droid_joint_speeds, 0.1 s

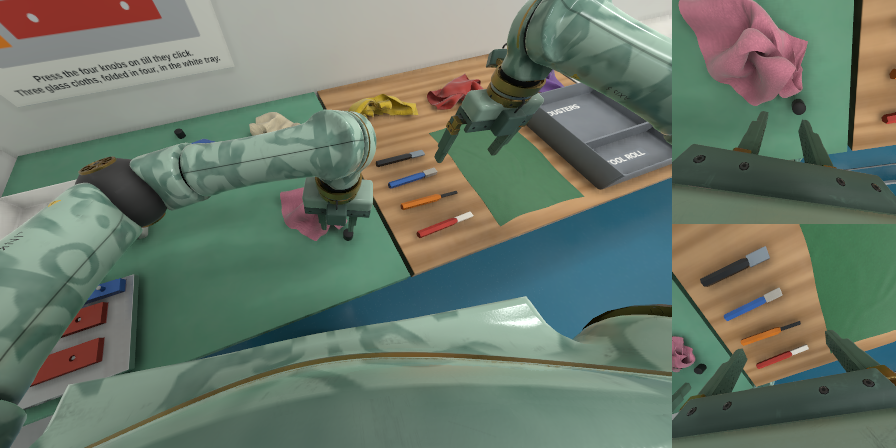R joints 80 66 -64 112 128 -124 87, 457 -340 941, 0 0 -100, 0 -100 0, 110. L joints 80 4 -82 104 116 -126 127, 372 -52 872, -1 0 -100, -24 -97 0, 44. Torso joints 266. Base. Head -10 62. Camera 160 -12 1281, 46 -8 -88, -17 -99 0

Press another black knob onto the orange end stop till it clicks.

[0.00, 0.00, 0.00, -0.01, 0.00, 0.00, -0.01, 0.00, -0.14, -0.18, -0.05, -0.25, -0.23, 0.08, -0.12, 0.60, 0.000, 0.000, 0.000, 0.00, 0.00, 0.00]
